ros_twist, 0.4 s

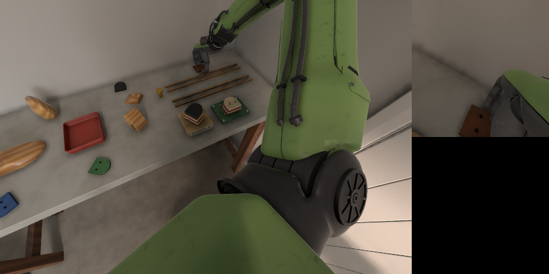R 604 -413 4, 4 19 -98, 98 -17 0, 35, tips 15 12 111, 15 81 112, 6 44 74, -10 40 66. Base. Camera 103 -43 427, 40 -33 -86, -63 -78 0

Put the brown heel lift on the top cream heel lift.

twist: {linear: {x: -0.001, y: -0.002, z: -0.007}, angular: {x: -0.01, y: 0.00, z: -0.01}}
gripper: {position: 0.028}
thumb: {thumb_x: 0.003, thumb_y: 0.013, thumb_z: -0.012}
index: {index_x: 0.002, index_y: -0.012, index_z: -0.010}
middle: {middle_x: 0.000, middle_y: 0.000, middle_z: 0.000}
ring: {ring_x: 0.000, ring_y: 0.000, ring_z: 0.000}
cmd_vel: {linear: {x: 0.000, y: 0.000}, angular: {z: 0.000}}
